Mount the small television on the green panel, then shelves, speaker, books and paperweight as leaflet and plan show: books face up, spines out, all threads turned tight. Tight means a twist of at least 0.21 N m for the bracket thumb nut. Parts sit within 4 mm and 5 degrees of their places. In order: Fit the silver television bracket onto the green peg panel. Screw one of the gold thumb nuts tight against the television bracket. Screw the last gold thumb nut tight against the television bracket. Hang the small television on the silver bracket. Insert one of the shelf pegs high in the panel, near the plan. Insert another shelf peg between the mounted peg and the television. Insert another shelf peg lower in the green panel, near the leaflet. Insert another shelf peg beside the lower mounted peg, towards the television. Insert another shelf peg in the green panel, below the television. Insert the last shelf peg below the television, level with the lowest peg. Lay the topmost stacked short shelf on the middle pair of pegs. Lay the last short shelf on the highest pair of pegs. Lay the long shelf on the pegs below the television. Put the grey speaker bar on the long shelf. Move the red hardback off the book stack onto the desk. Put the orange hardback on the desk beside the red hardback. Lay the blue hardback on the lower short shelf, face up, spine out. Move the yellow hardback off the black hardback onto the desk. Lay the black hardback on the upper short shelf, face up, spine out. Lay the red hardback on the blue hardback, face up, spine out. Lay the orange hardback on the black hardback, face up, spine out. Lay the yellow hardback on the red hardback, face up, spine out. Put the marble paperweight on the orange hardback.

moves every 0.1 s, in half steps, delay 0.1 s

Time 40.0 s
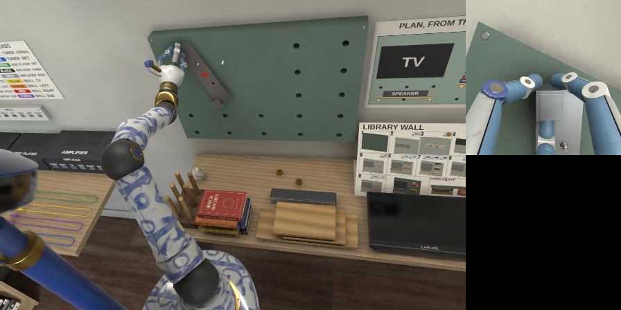C547 R425644509511468594599503490010t500490646i512512647m494510642e415634374

R483524506488502464500
R485526507489502466500
R487526506489504466500
R489526506488504464500
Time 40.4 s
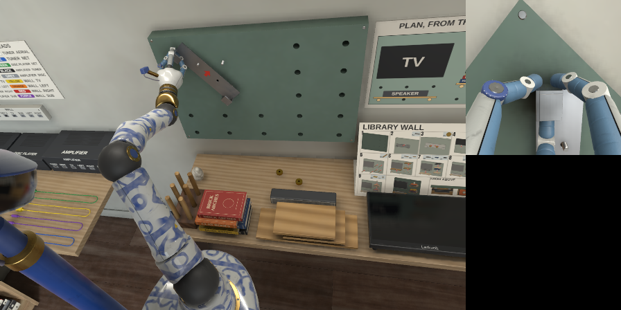C547 R421649510504473596596476489010t500490646i512511647m494510642e413635374

R492530507486504465500
R494530506489504466500
R496530508489504466500
R498530507489504466500t500497502i496490499
